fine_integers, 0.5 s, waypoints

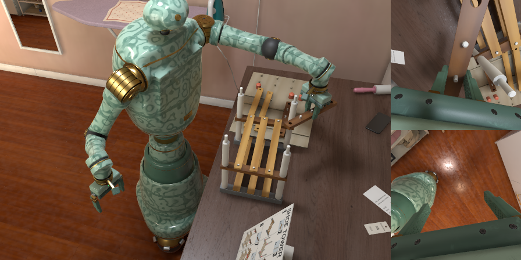R 139 -479 120, 0 0 -100, 0 -100 0, 110. L 614 209 297, 0 0 -100, -93 36 0, 31. Base. Camera 942 -946 1305, -45 56 -70, 80 60 -3
13924,-47889,12021,31415,10,-26,11000,61357,20855,29708,17795,-25834,-12,3109,0,0,0

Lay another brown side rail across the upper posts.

13895,-47888,12033,31424,12,-7,11000,58108,1725,34616,10326,-29686,-22,28,-3,10,0
